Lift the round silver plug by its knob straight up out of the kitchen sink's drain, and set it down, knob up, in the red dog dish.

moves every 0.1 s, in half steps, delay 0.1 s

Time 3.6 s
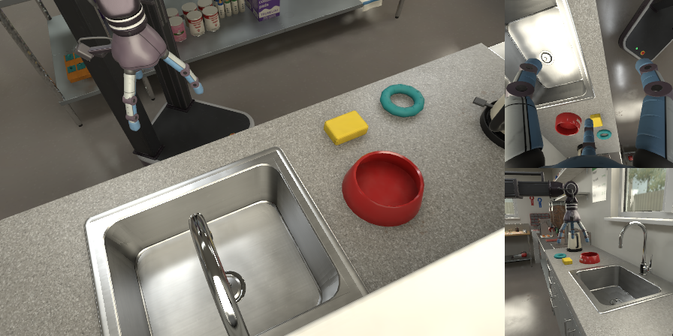C556 R448617374500600500537500593142t500418647i571541647m429541647e443555399

hold
R508500488496498500500t500506500i495497500m505497500
R518500469487494498500t500512500i490494500m510494500
R534498441478488495500t500511500i490494500m510494500
R550494420468484493500t500509499i491495499m509495499
R563488404462482492500t500506500i491495500m509495500
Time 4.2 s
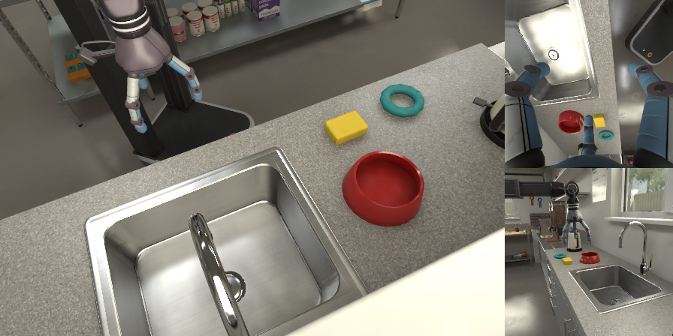C556 R451617368501600492533507594123t500430647i560535647m440535647e445555398

R570482399459480493500t500505500i490495500m510495500
R571478397456480493500t500506500i490494500m510494500
R572472398456480493500t500507500i490494500m510494500
R574468399456480493500t500508500i490494500m510494500
R578460400456482493500t500508500i490494500m510494500
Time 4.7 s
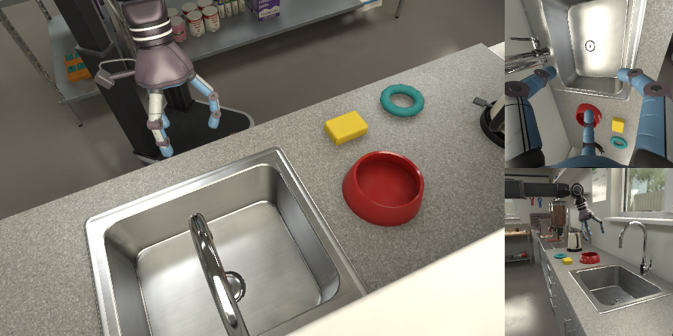C556 R466613346509593464520534592094t500440647i546526647m454526647e453556393

R575458406458482494500t500508500i490494500m510494500
R570458416462484494500t500508500i490494500m510494500
R557464432471488496500t500508500i489494500m511494500
R541472451479492498500t500511500i489494500m511494500
R524482470486496497500t500512500i489494500m511494500
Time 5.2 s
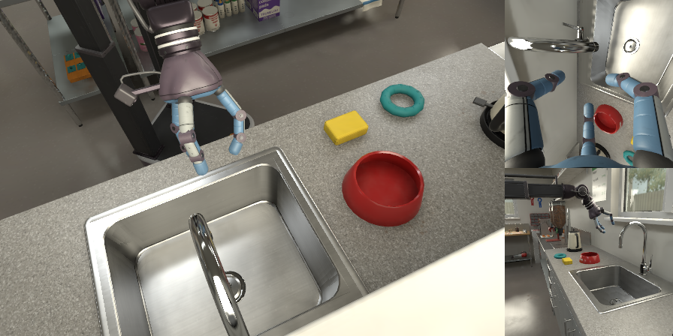C556 R481605327518580442512557582063t500453647i531518647m469518647e462556387

R512490486t500512500i495497500m505497500
Rt500512500i495497500m505497500
R502498501t500513500
Rt500504499i493496498m507496498
Rt500511495i483490492m517490492
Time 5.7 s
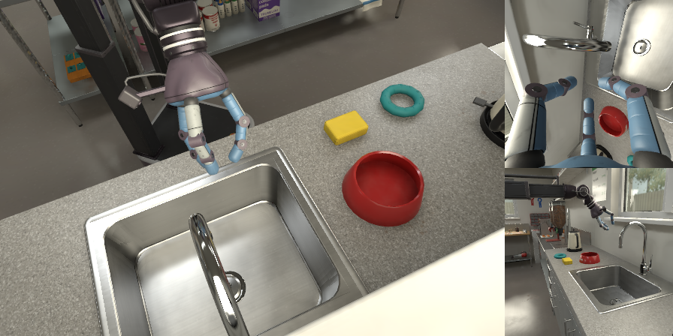C556 R483603324520576439511560579035t500473647i521512647m479512647e463556386

Rt500502499i498499499m502499499
Rt500501501i505503502m495503502
R500504500
R500510500
R500518500e501518498
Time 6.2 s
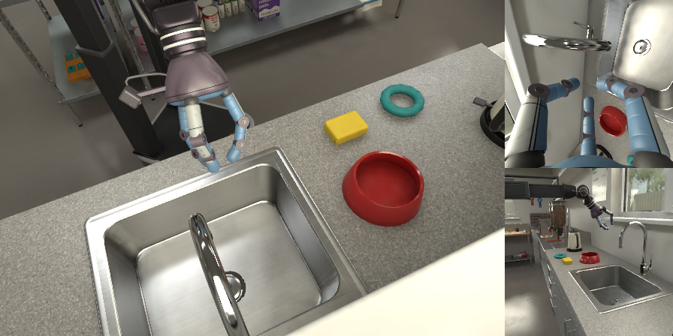C556 R483603324520577439511560579031t500475646i519511646m481511646e464556386

R500526500e501526498
R500536500e500534500
R500544500e500544500
R500552500e501550498
R500560500e502554496
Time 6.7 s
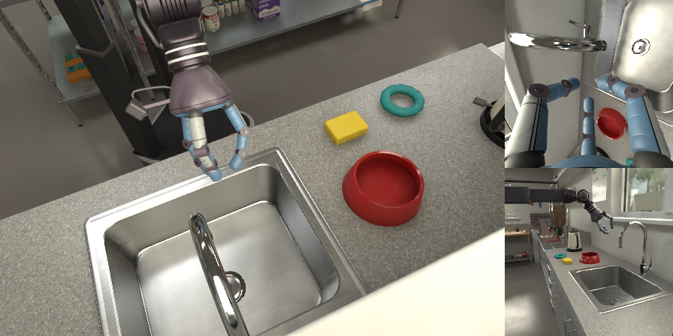C556 R483610324519577439511560579032t500475646i520512647m480512647e464561386

R500566500e501556494
R500570500e502558492
R500568500e501558494
R500566500e502558496
R500566500e502558496
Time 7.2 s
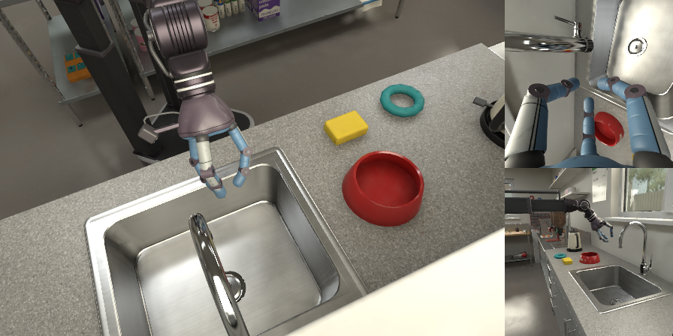C556 R483623324519578440511559580032t500475646i520512647m480512647e464574385

R500564500e501558498
R500568500e502558496
R500566500e501558498
R500566500e501558498
R500566500e501558498
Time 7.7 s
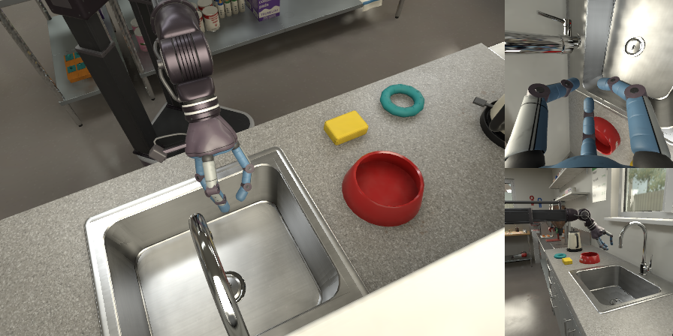C556 R483635324519578440511559580032t500475646i520512647m480512647e464586385

R500566500e501558498
R500564500e500558500
R500564500e500558500
R500566500e501558498
R500566500e501558498
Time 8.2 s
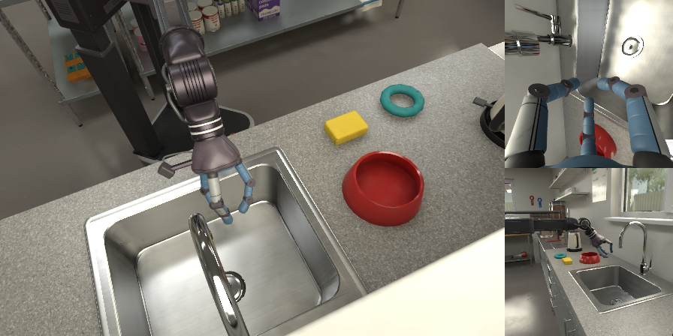C556 R483648324519578440511559580032t500475646i520512647m480512647e464599385

R500564500e501558498
R500564500e500558500
R500564500e501558498
R500566500e501558498
R500566500e501558498
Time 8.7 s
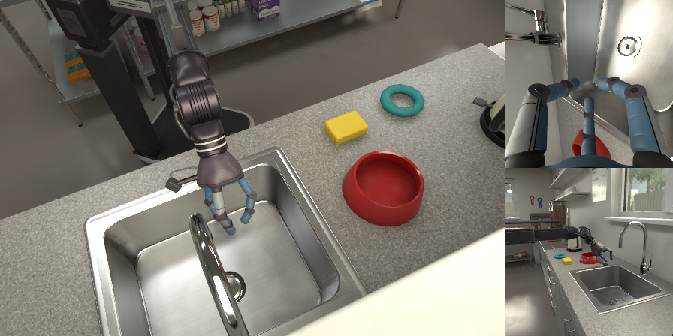C556 R483660324519578440511559580032t500475646i520512647m480512647e464611385

R500566500e501558498
R500564500e500558500
R500566500e501558498
R500564500e500558500
R500566500e501558498
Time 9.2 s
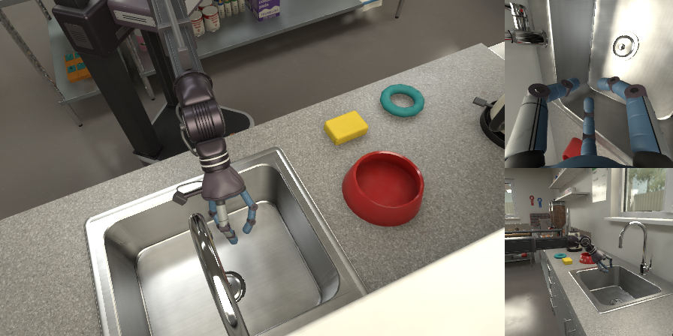C556 R483673324519578440511559580032t500475646i520512647m480512647e464624385

R502564501e501558498
R502564501e501558498
R502564501e501558498
R500566500e501558498
R500566500e501558498
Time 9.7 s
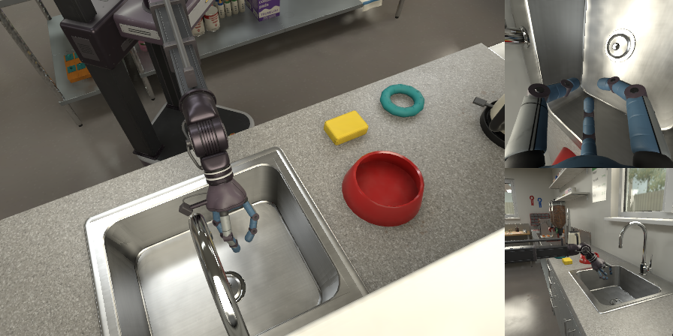C556 R483685324519578440511559580032t500475646i520512647m480512647e464636385

R500566500e501558498
R500562500e500558500
R500556500e498558504
R500548500e497554505
R500538500e498542504
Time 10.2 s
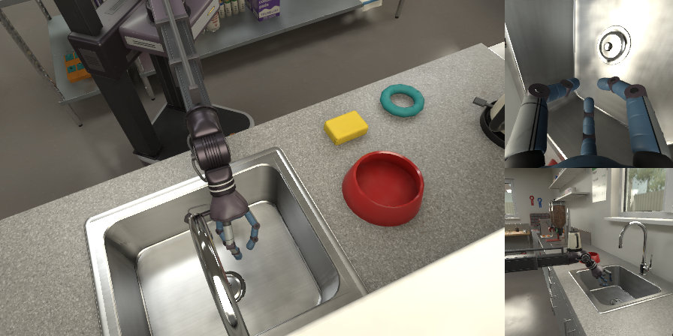C556 R483697324519577439511560580032t500475646i520512647m480512647e464649385

R500526500e499528502
R500516500e500516500
hold
hold
hold
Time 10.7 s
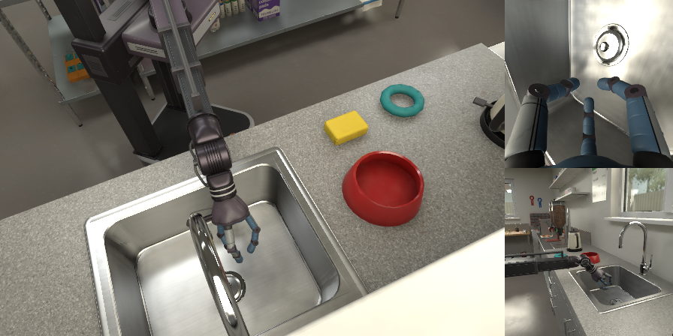C556 R483702324519577439511560579032t500475646i520512647m480512647e464655386

hold
R500506500
R500520500e500520500
R500540500e501538498
R500554500e501552498
R500560500e501558498
R500552500e500552500
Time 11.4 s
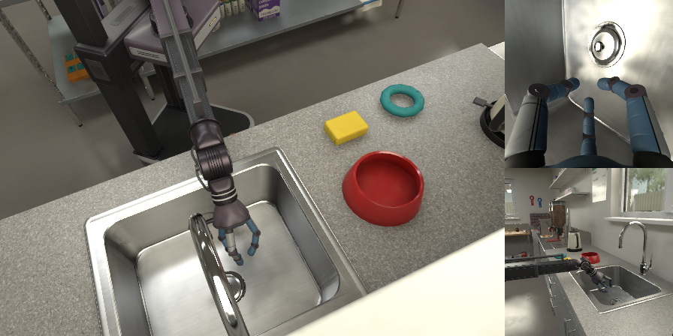C556 R483708324519577439511560579032t500475646i520512647m480512647e464660386

R500536500e500536500
hold
hold
hold
R498498499
R488500487502502501500
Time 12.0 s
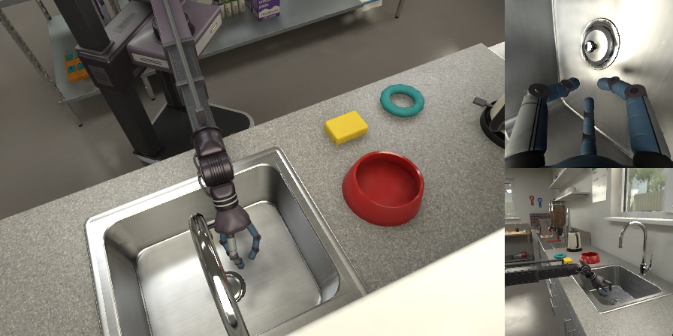C556 R483714324519577439511560579032t500475646i520512647m480512647e464667386

R475502474504504502500
R462508456505506503500
R456514446510506503500
R459522443516506504500
R468526448521506506500
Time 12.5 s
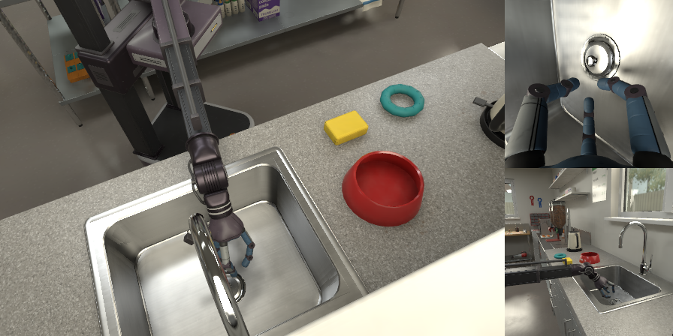C556 R478715318517578440513558580032t500475646i520512647m480512647e460667379

R478530460525504508500
R488528471528502507500
R495524484526500506500
R500518491520500506500
R502512496513500505500
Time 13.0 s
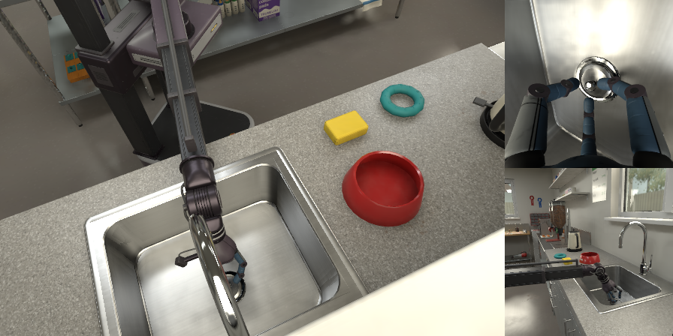C556 R473721311512588455513544589032t500475646i520512647m480512647e459667363

R501508498
R501504498504500500500
hold
R501502498i501501501
Rt500502500i499500501m502499500
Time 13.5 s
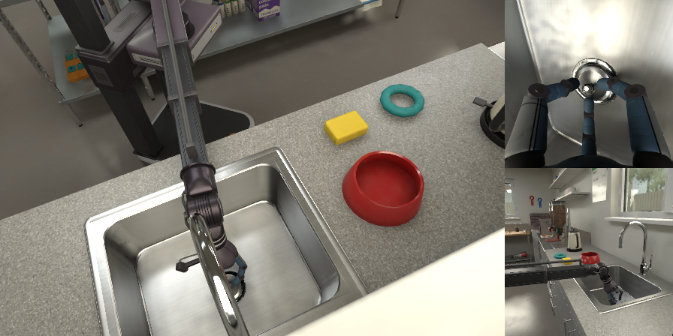C556 R473723310510591460512538592032t500475646i520511646m480512647e460667359

R503502499500500500500t500504500i497498501m504497500
R503500499t500504500
Rt500504500i497499501m504497500
Rt500504500i496499500m505498500
Rt500499500i496499500m505498500
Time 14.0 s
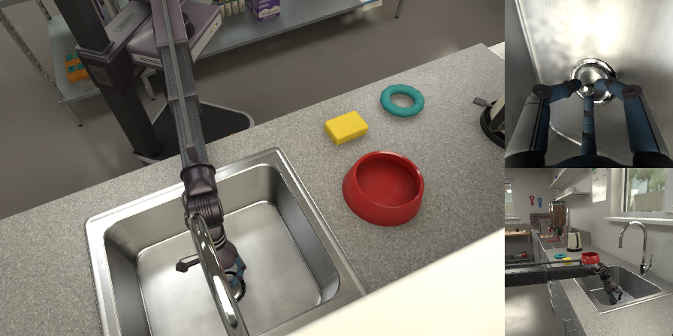C556 R472723310510592461512538592023t500479646i517509646m483509647e461667359

Ri496498500m505498500
R500498500t500502499i499500500m501499499
Rt500508497i493497496m508495495
Rt500513495i486493492m514492491
Rt500515494i482490489m518490489
Rt500513494i483490490m517490490
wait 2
R500496500
R500488500e502488501
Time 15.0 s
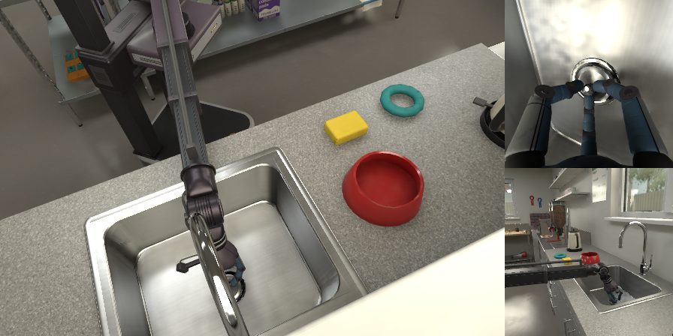C556 R473723310510591461512538592016t500482646i514508646m488508646e461667359

R500474500e502474501
R501460503e502460501
R501446503e500452504
R502434501e500446509
R500428500e498442508
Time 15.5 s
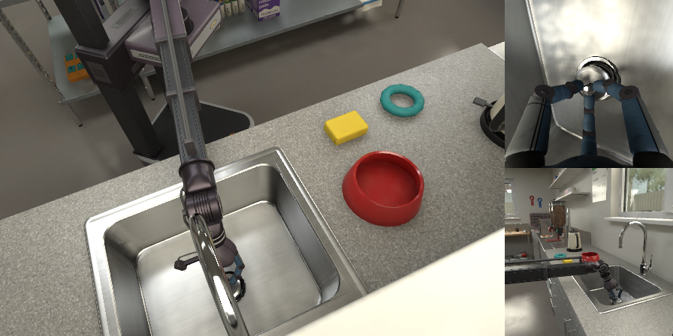C556 R473719310510591461512538592016t500482646i514508646m488507646e461662359

R500428500e499442506
R500432500e501442503
R500432500e501444503
R500432500e500444500
R500434500t500513494m516491490e500444500
